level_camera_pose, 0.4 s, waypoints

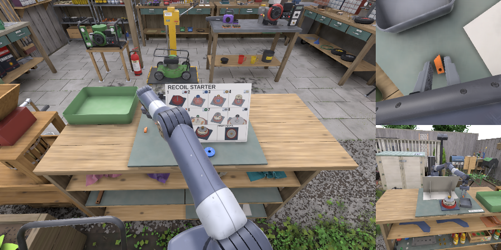R -182 656 716, 8 96 25, 95 0 -30, 24. Base. Camera 690, 0 70 72, 100 0 0
R455664429508596525595500470024 B500500500

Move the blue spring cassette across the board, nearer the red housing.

R454660426508597525595500470024
